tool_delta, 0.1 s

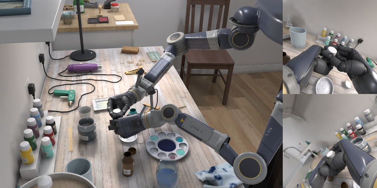R -77 612 836, 6 11 -99, -100 -6 -7, 1, tips 17 36 122, 16 58 123, 7 46 61, -10 43 56, -22 42 51. L -91 668 866, -54 54 64, 79 6 61, 0, tips 15 -38 121, 23 -52 123, 6 -53 122, -10 -45 58, -22 -42 51. Camera 768, 1 53 85, 100 -2 0

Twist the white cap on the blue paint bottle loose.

R501500499500500500499t505544471i510455468m500499503r500499500l501499501 L500501500499500500500t502462478i496519491m498519485r500501501l500500501
